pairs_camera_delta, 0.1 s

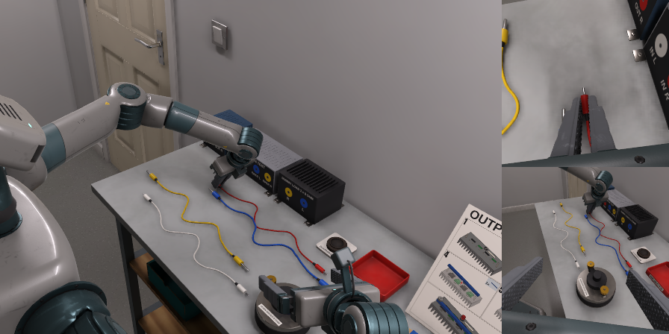R 89 203 898, -28 -4 96, 96 -3 28, 128. L -103 49 1573, -37 44 82, 77 -35 54, 10. Base. Camera 974, 3 -81 -58

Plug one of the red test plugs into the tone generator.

L: position x=+0 y=-9 z=-6 rotation rx=+0.0 ry=+0.4 rz=+0.4 grip=-10 | base forward=+0 left=+0 turn_left=+0.0
